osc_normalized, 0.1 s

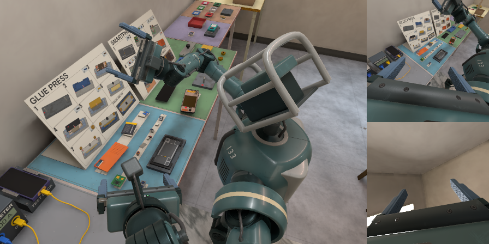R 460 17 607, 55 58 60, 8 68 -73, 110. L 293 313 492, 47 -72 -50, -87 -48 -12, 110. Base. Camera 138 585 932, 18 -72 -67, -96 -27 4

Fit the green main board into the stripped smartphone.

[-0.084, 0.132, -0.110, -0.132, -0.097, 0.127, -1.00, 0.000, 0.000, 0.000, 0.000, 0.000, 0.000, -1.00, 0.000, 0.000, 0.000]
